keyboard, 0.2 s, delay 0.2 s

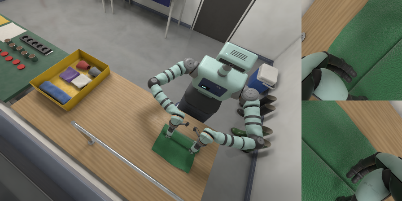R 240 971 329, 18 94 28, -51 33 -79, 36, tips 12 15 105, 18 64 106, 3 64 105. L 390 972 232, 18 94 29, 51 -34 79, 36, tips 13 -15 104, 18 -64 105, 4 -64 105. Base. Camera 1832, 8 85 52, 100 -10 0

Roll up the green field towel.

R> a5 r2 s7 k3 j2 L> a5 r2 s7 k3 j2 z2
